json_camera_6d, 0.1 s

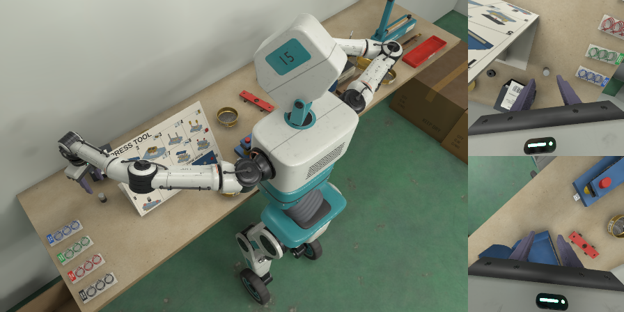R 303 -283 1664, 0 58 82, -100 -8 5, 60. L -534 106 1444, 0 58 82, -40 75 -53, 57. Base. Camera 2172, 0 -58 -82
{"right": {"position": [0.303, -0.283, 1.664], "rotation": [-0.093, 0.814, -0.573, -0.996, -0.077, 0.051], "gripper": 0.060}, "left": {"position": [-0.534, 0.106, 1.444], "rotation": [0.917, 0.327, -0.228, -0.398, 0.750, -0.529], "gripper": 0.057}, "base": [0.000, 0.000, 0.000]}

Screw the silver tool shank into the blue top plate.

{"right": {"position": [0.303, -0.283, 1.664], "rotation": [-0.093, 0.814, -0.573, -0.996, -0.077, 0.052], "gripper": 0.060}, "left": {"position": [-0.535, 0.130, 1.479], "rotation": [0.934, 0.294, -0.205, -0.358, 0.763, -0.538], "gripper": 0.057}, "base": [0.000, 0.000, 0.000]}
